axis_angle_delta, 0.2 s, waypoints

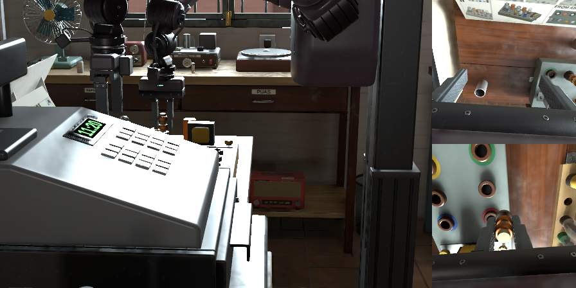R 463 -53 146, -1 0 -100, 100 0 -1, 24. L 508 350 264, 0 0 -100, -2 -100 0, 110. Base. Camera 205 1701 561, 7 -96 -26, -100 -7 0

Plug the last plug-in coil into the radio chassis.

right position: -2.1 2.9 -0.5; rotation: 0.94 -0.03 0.33 0.2; gripper: 1.1
left position: 0.0 0.0 0.0
base: 0.0 0.0 0.0
